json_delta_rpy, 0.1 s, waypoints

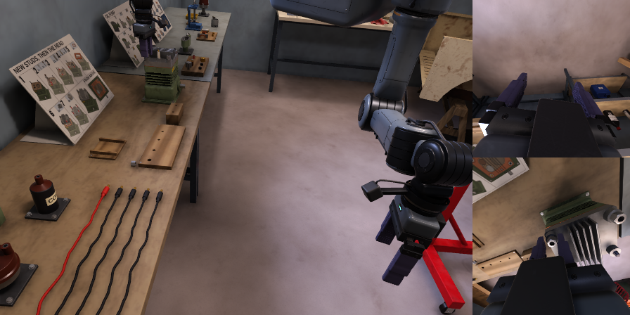R 102 -727 213, -1 0 -100, -88 -48 1, 26. L 361 441 193, 12 -4 -99, 87 48 9, 94. Base. Camera 880 488 673, -63 -54 -57, -69 72 8

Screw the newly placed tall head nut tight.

{"right": {"position": {"x": 0.0, "y": 0.1, "z": 0.0}, "rotation": {"roll": 0.1, "pitch": 0.0, "yaw": 15.6}}, "left": {"position": {"x": 0.1, "y": 0.0, "z": -0.1}}, "base": {"forward": -0.1, "left": 0.5, "turn_left": 0.0}}
